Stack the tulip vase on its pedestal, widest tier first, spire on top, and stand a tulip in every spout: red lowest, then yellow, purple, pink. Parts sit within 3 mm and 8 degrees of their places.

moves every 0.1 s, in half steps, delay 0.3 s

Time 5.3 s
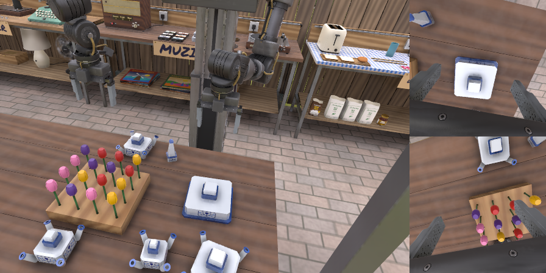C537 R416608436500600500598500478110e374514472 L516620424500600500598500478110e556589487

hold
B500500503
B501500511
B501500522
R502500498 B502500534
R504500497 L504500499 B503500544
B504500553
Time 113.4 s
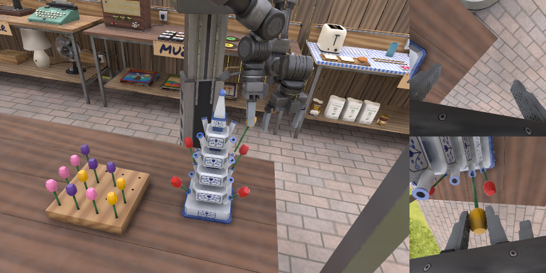C537 R540607415506594467506533594025e494508411 L572622435500600500596500528110e577592509

R498502500
R496504497
R494508497
R494510497502500500500
R494512497
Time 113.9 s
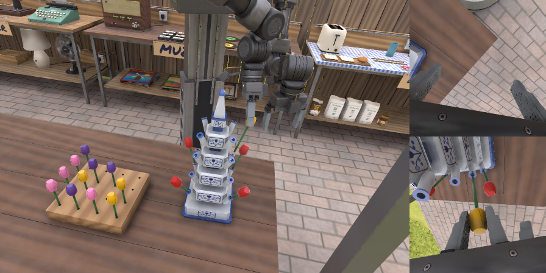C537 R540607415506594467506533594025e493509411 L572622435500600500596500528110e577592509

R495510495
R496510497
R498506498
hold
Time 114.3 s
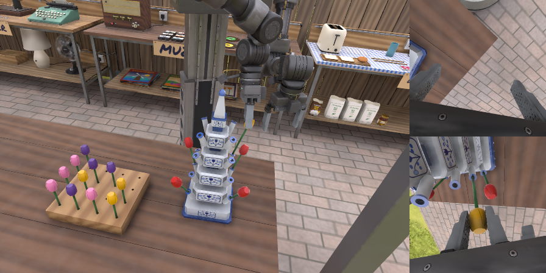C537 R539609414505594467506532594025e492510410 L572622435500600500596500528110e577592509

hold
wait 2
R494510497
R491522493
R487530490
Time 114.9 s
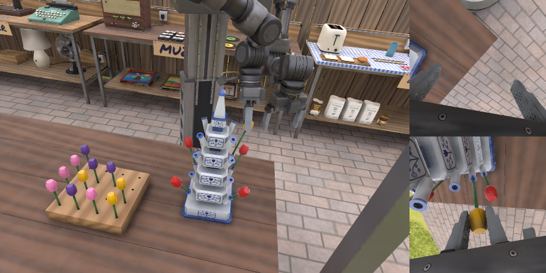C537 R538611413505594467506532594025e491511410 L572622435500600500596500528110e577592509

R487530490
R489524492
R493516495500500500518
hold
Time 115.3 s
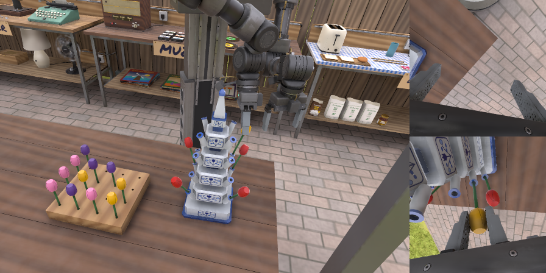C537 R537615412505594467506532594025e490514410 L572622435500600500596500528110e577592509

hold
hold
R500496502
R503476508e510478501
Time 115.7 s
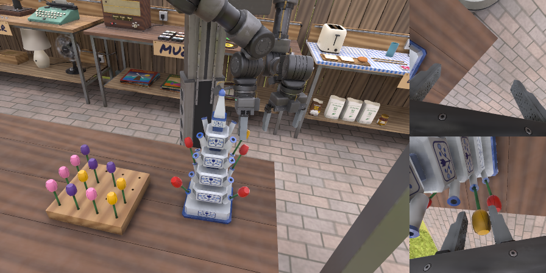C537 R535618411505594467506532594041e488516410 L572622435500600500596500528110e577592509

R506452517e512462500
R502426529502500498500e506444497
R489414541506498497500e486436486
R452436542513496490500e435454473
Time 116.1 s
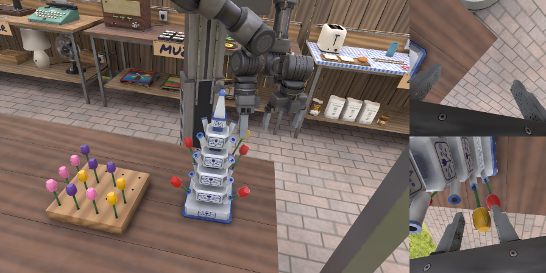C537 R536613413506594467506532594043e489512410 L572622435500600500596500528110e577592509

R416474537522494485500e376484459
R394510526526494483500
R387528515526494483500
R388536507527496481500
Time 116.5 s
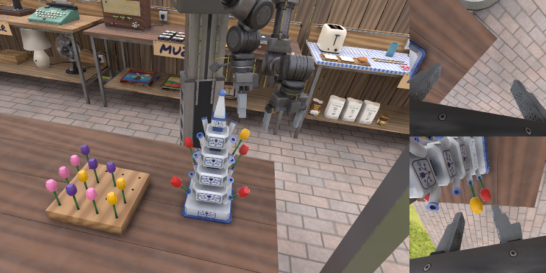C537 R531601420510596473505527596043e485504407 L573623436500600500596500528110e577592509

R391536500527500481500
R394534490524504483500
R396534480522506483500
R400532466518508482500e347516556
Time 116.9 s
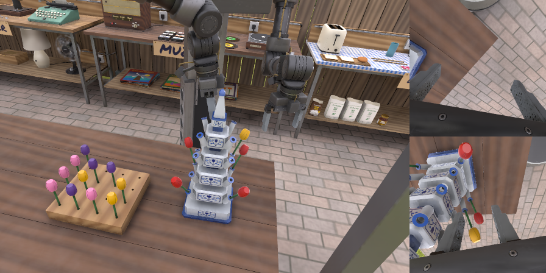C537 R509606423523597491504508600043e450510402 L572623435500600500596500528110e577592509

R401530455515508482500e369506559
R407526443508510483500e394500556
R408526435504512484500
R412522430500512484500
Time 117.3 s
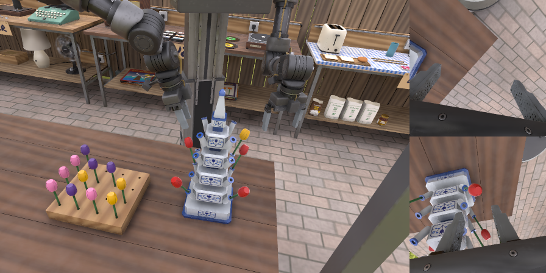C537 R489613418534594503509493599043e415516411 L572622435500600500596500528110e577592509

R413520424496512483500
R416518422490510483500
R418518418486508482500
R420522419484508482500
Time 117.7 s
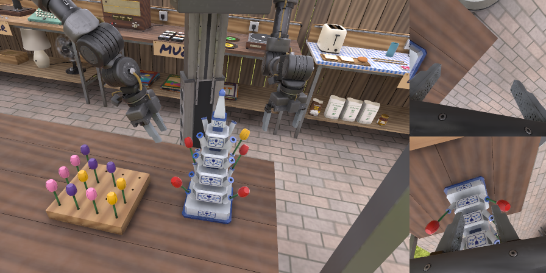C537 R471618406545589503515489598043e397516422 L572622435500600500596500528110e577592509

R424530421484508482500
R440552436486506484500e507536505
R456570452489504489500
R479572473493502495500
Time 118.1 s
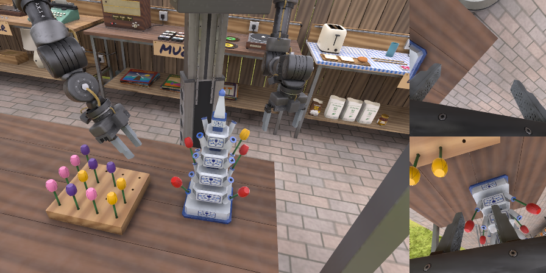C537 R455622390555583492520496598043e388519430 L572622435500600500596500528110e577592509

R493560489
R502534498
hold
hold
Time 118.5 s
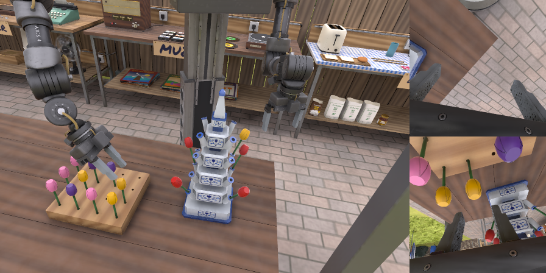C537 R447634381561578486522501598043e392528430 L572622435500600500596500528110e577592509

hold
hold
hold
hold
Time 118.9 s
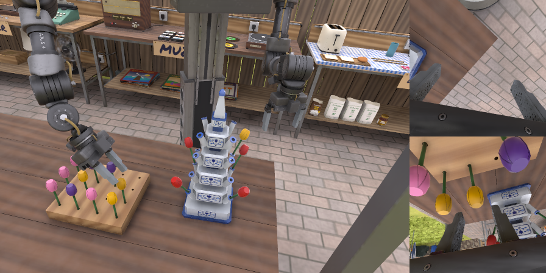C537 R447637381561578485522501598043e394531430 L572622435500600500596500528110e577592509

R502500500
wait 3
R502524500498500500500
R504546501
R504556501498500498500
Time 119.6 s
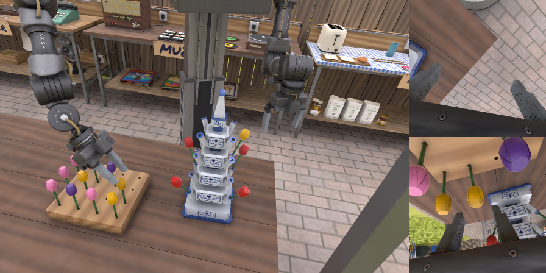C537 R447637381560578485522501598043e394531430 L572622435500600500596500528110e577592509

R503544496
R500528498
hold
hold
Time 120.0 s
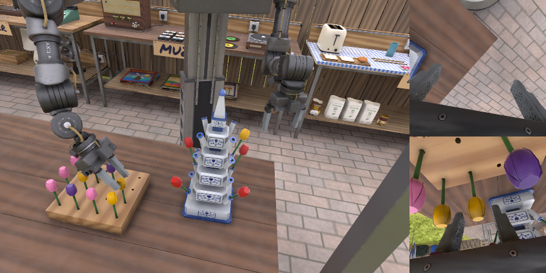C537 R448644381561578485522502598043e397537430 L572622435500600500596500528110e577592509

R500498502500500502479
hold
R500500500
hold
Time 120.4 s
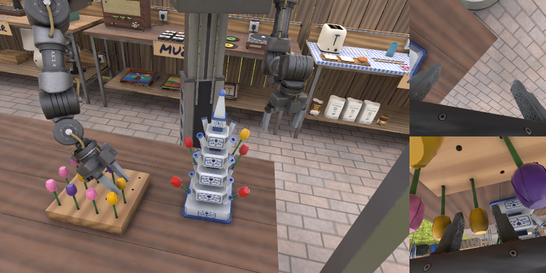C537 R448648381561577485522502598043e399540430 L572622435500600500596500528110e577592509

hold
R502500500500500500494
R502496500
R500478502
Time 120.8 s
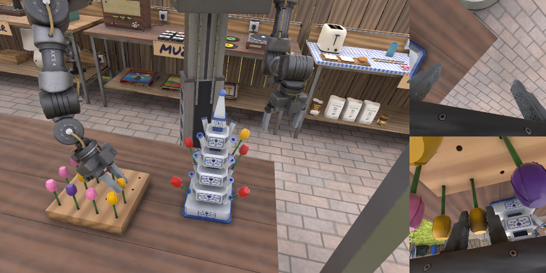C537 R448648381561578485522502598026e399540430 L572622435500600500596500528110e577592509

R498456502
R496432501
R500412502
R502396502e452422510
R508386499e456420510
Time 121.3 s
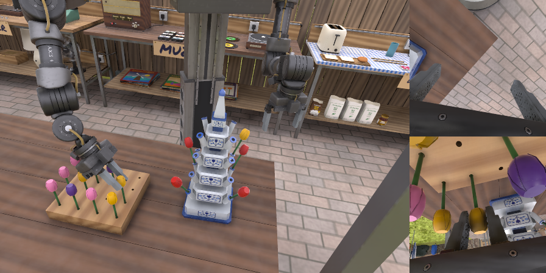C537 R448644381561578484522502598026e397537430 L572623435500600500596500528110e577592509

R521386493e469428506
R539392483502502502500
R564418470
R586448459503504504500
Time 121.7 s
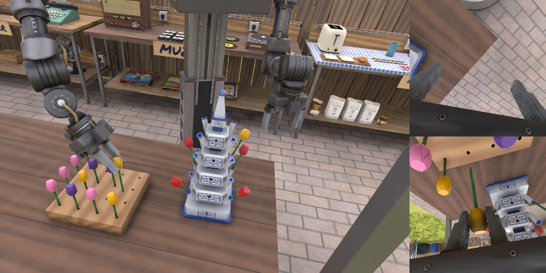C537 R448625381560578484522503597026e388522432 L572623435500600500596500528110e577592509

R601476451503504506500
R608494448503506506500
R610506450505506509500
R609506454505506509500e603506435
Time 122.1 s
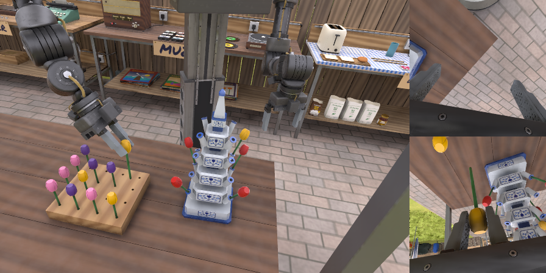C537 R459608376559579484524502597026e389514429 L572622436500600500596500528110e577592509

R612500460507508509500e611500438
R613498467511508511500
R616492479514508514500
R614488489516506516500
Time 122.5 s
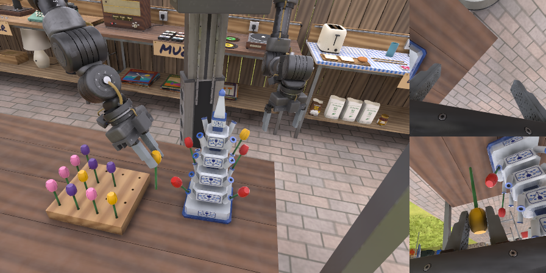C537 R480608366554583485527500596026e406516416 L572623435500600500596500528110e577592509

R613482501520506517500
R614478507522506517500
R613474513524506517500
R611476517524506517500
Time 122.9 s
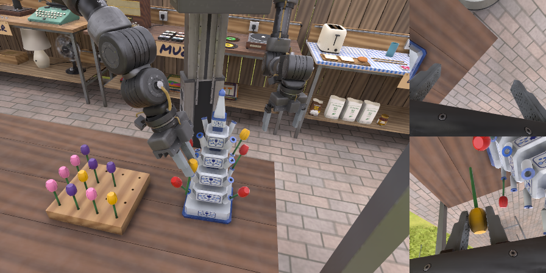C537 R502607361546588490532494594026e430515406 L572623435500600500596500528110e577592509

R602490522522506517500
R587504526520504515500e655504531
R551520527513502510500e598514525
R517528520e533518512
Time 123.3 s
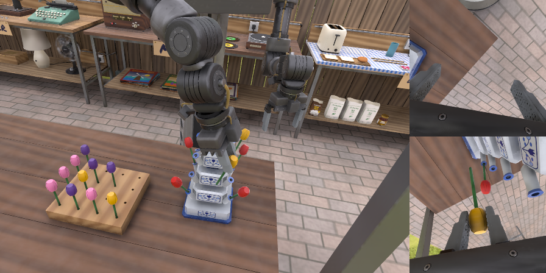C537 R524602363536593503537483591026e460513403 L572622435500600500596500528110e577592509

R494528513
R491516505
R496506501
hold
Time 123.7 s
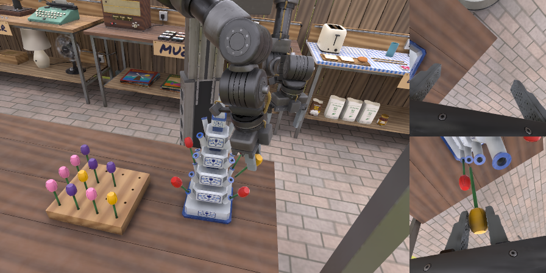C537 R536606368529595512541477588026e480516407 L573622435500600500596500528110e577592509

hold
hold
hold
hold
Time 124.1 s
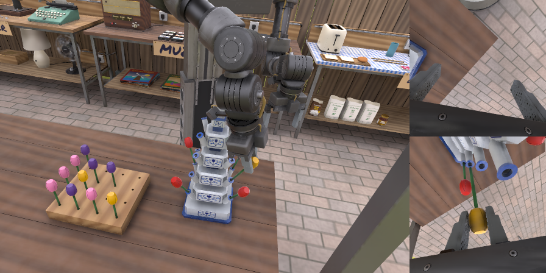C537 R535608368529595512541477588026e480516407 L572622435500600500596500528110e577592509

R498500500502500500500
R498500500
hold
hold
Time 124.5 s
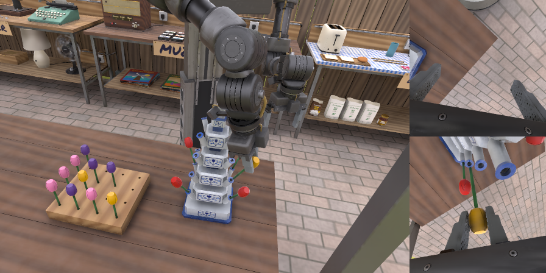C537 R535607368529595512541477588026e480516407 L572622435500600500596500528110e577592509

hold
R498500500
R498502502
R498506502
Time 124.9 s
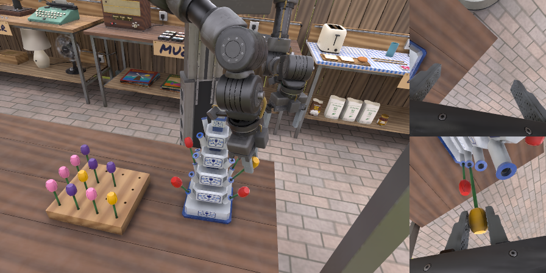C537 R535608368529595512541476588026e480516407 L572623435500600500596500528110e577592509

R496510503
R495510505
R495510505
R495510505
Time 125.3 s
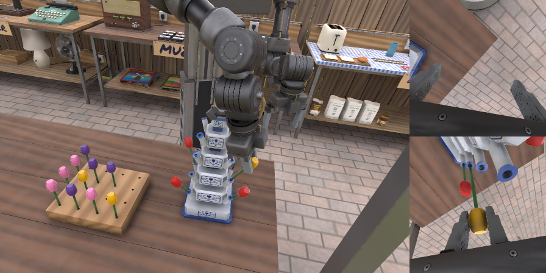C537 R535608368529595512541476588026e480516407 L572622435500600500596500528110e577592509

R497508504
hold
hold
hold
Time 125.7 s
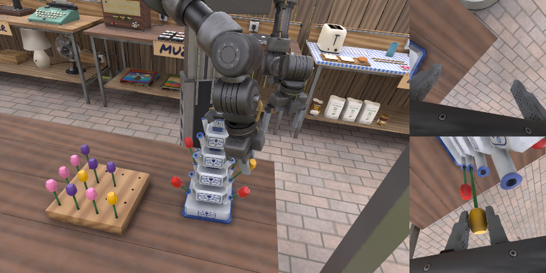C537 R534610369529595512541476588026e478518407 L572622435500600500596500528110e577592509

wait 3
R502500502
hold
hold
R500500500
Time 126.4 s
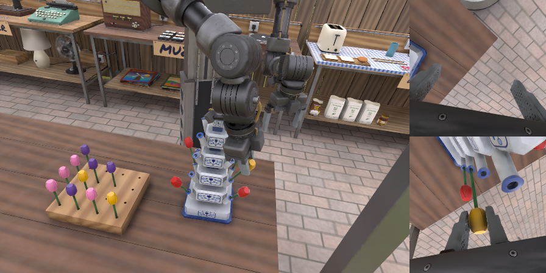C537 R534611369529595512541476588026e478518407 L572622435500600500596500528110e577592509

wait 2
R497506504
R493518507
R490528511
R490530513
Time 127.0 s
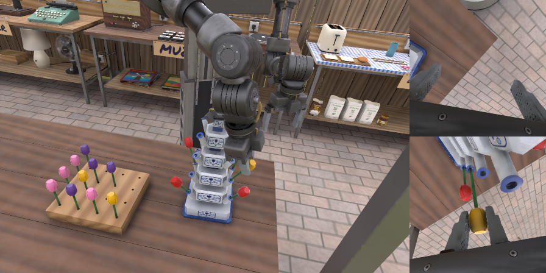C537 R534611369529595512541476588026e478518407 L572622435500600500596500528110e577592509

R490524511
R493518507500500500517
R495510505
R500504502
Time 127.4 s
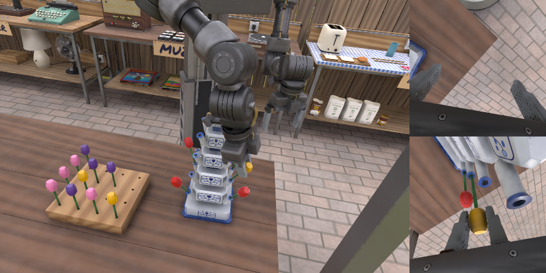C537 R533615371529595512541476588026e477521407 L572622435500600500596500528110e577592509

hold
hold
R499484496
R497460490
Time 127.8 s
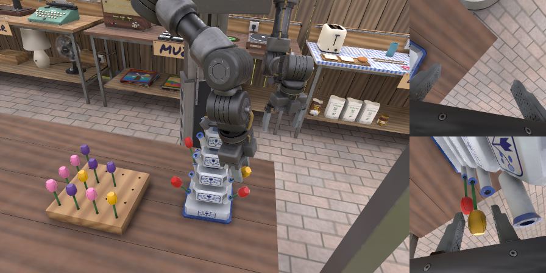C537 R532618372529595512541476588043e475523407 L572622435500600500596500528110e577592509

R474448480498498500500
R441458476498496498500
R406486475497494496500
R391516482495494495500e394496490
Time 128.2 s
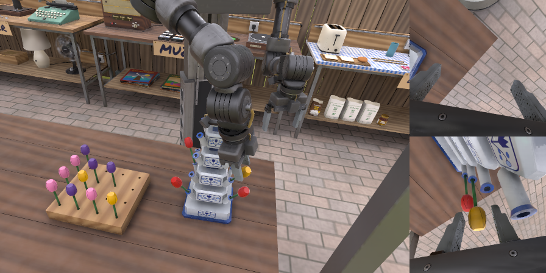C537 R531615371529595512541476588043e475520406 L572623435500600500596500528110e577592509

R388536489493494495500e396508494
R390544491491492493500e397514502
R390544493491490493500
R390542495489490492500
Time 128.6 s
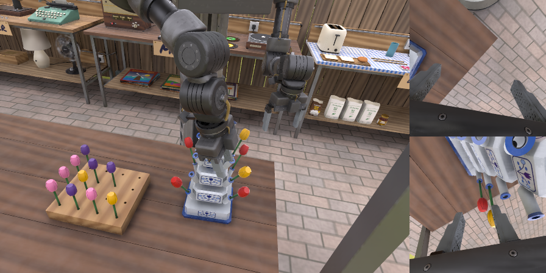C537 R516611367530595511537478590043e459516403 L572623435500600500596500528110e577592509

R388538495489492492500
R385536497487492492500
R385532499485492492500
R387528503485492492500
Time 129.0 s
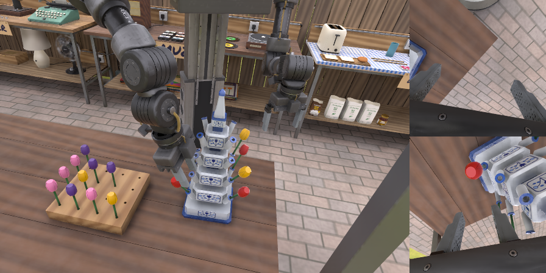C537 R495619366534594507531482594043e439520405 L572622435500600500596500528110e577592509

R384524505485494492500e411504535
R384520507483496494500
R388520507483498494500
R394528506483498494500
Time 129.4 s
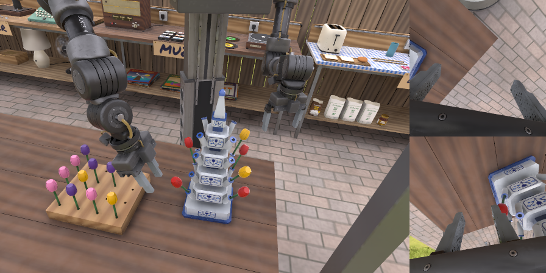C537 R472626366539592500525490596043e420523411 L572622435500600500596500528110e577592509

R419538505488498496500
R455544502492500497500
R486536498
hold
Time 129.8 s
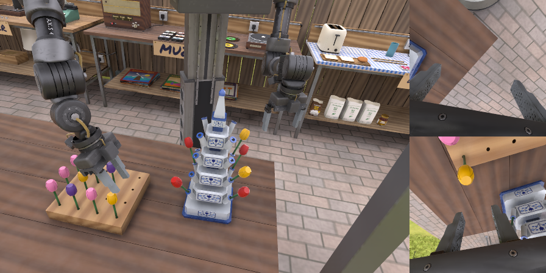C537 R447632368544589489522501598043e403526420 L572622435500600500596500528110e577592509

hold
R500500502
hold
hold
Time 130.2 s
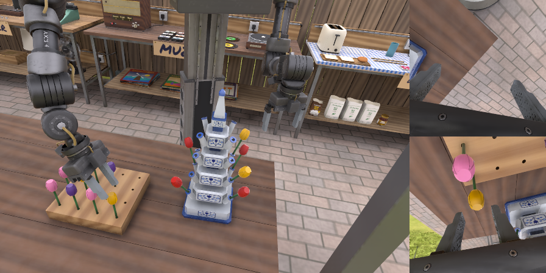C537 R444638368545589487522503598043e404529421 L572623435500600500596500528110e577592509

R500504500
R502524500
R502546500502500502500
R502554500
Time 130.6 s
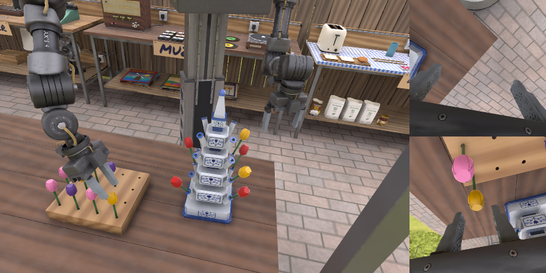C537 R444638368545589487522503597043e404529421 L572622435500600500596500528110e577592509

R500546498
R500526498
hold
R500500500
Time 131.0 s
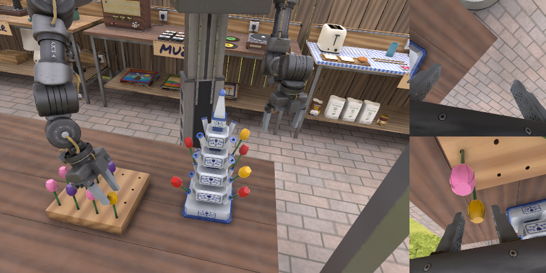C537 R444646368544589488522502598043e410537421 L572622435500600500596500528110e577592509

R500500502498500500479
hold
R500500500500500500500
hold
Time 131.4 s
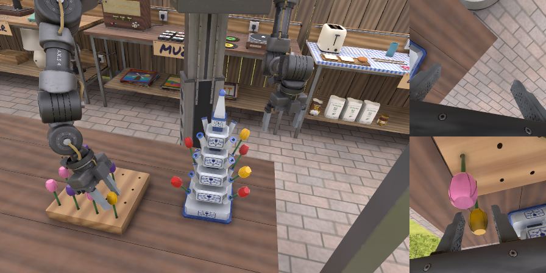C537 R444648368544589488522502598043e411538421 L572622435500600500596500528110e577592509

R500496500
R500478502
R498454502500500500494
R498428502e460434497
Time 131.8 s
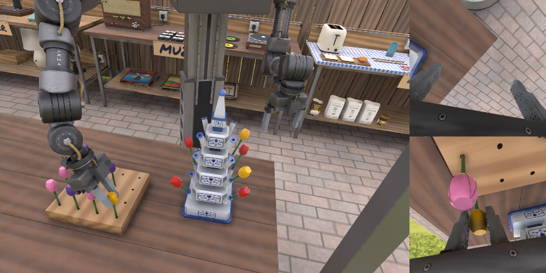C537 R444648368544589488522503598026e411538421 L572622435500600500596500528110e577592509

R497408504
R501392506
R505382509500498498500
R514380516498494498500
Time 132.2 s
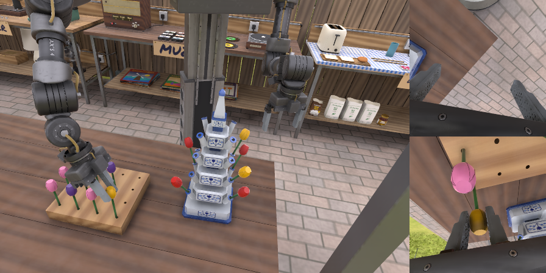C537 R444641368544589488522503597026e405531421 L572623435500600500596500528110e577592509

R527390528495492495500
R552432547491484493500e465464522
R576476565487478490500e482490514
R590508579485472490500
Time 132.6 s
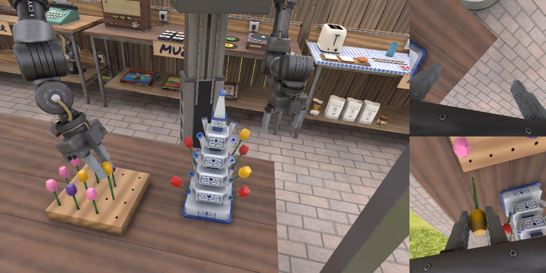C537 R445618370544589487521504598026e395516424 L572623435500600500596500528110e577592509

R590514583485470490500
R587506590485468492500
R582492596483468492500
R576478599481470493500e496502503
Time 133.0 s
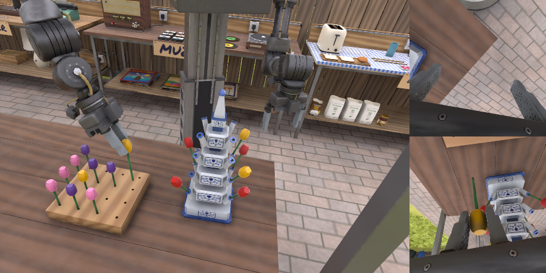C537 R458610381550585486508511599026e390512427 L572622435500600500596500528110e577592509

R569470600479472493500
R566462598476472495500
R564460593474472495500
R562474581474476495500
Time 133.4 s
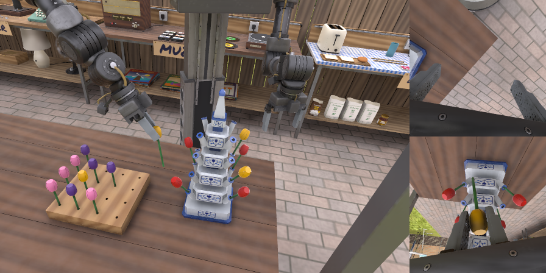C537 R474610399557581488488523597026e389514428 L572623435500600500596500528110e577592509

R560494564479480493500
R546514534486488496500
R527526508492494497500
R513522494
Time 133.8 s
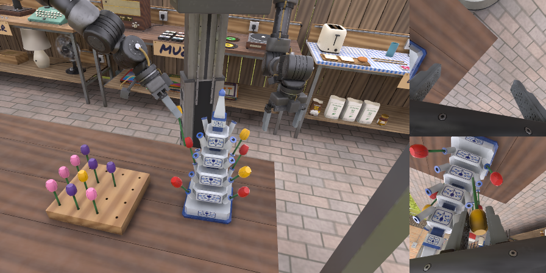C537 R487603417562577485472539588026e389517429 L572622435500600500596500528110e577592509

R505514495
hold
hold
R500500500
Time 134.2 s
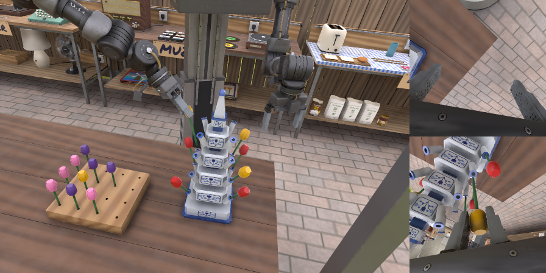C537 R494607421565575484468546583026e393523427 L572623435500600500596500528110e577592509

hold
hold
R500502500502500500500
R500506500502500502500
